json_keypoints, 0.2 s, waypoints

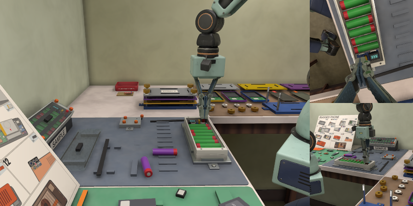R 353 39 881, 0 0 -100, 75 66 0, 0. Base. Camera -9 705 1146, 62 -72 -30, -76 -65 0
{"arm": {"points": [352.7, 38.6, 1000.9, 345.5, 32.1, 880.9, 360.5, 45.3, 880.9]}, "base": [0.0, 0.0, 0.000]}

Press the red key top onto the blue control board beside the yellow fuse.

{"arm": {"points": [352.6, 37.6, 996.2, 345.1, 31.8, 876.2, 360.2, 45.0, 876.3]}, "base": [0.2, -0.2, 0.000]}
